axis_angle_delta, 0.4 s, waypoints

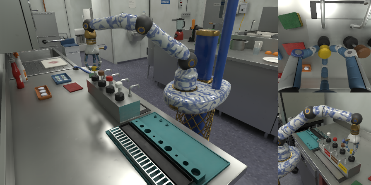R 425 -450 1092, 1 0 -100, 65 76 1, 33, tips 0 -25 147, 21 12 147, -20 12 147. Base. Camera 993 511 1429, -64 -63 -43, -70 72 -1

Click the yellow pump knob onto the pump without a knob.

position: -0.1 -0.1 -0.1; gripper: 1.5; thumb: 0.0 0.9 -0.4; index: -1.0 -0.5 -0.5; middle: 1.1 -0.6 -0.5
base: 0.0 0.0 0.0
